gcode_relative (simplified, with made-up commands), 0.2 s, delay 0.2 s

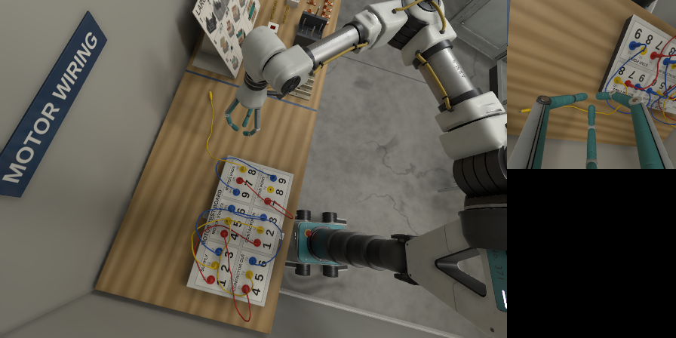R 544 -375 158, 8 18 -98, 36 91 19, 20, tips 0 -16 199, 14 9 200, -14 9 200. Base. Camera 565 -60 847, -10 -25 -96, -99 -7 12

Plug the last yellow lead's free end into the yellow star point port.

G91 G1 X21.2 Y-30.3 Z-7.8 A-11.6 B2.3 C7.0 S20.2
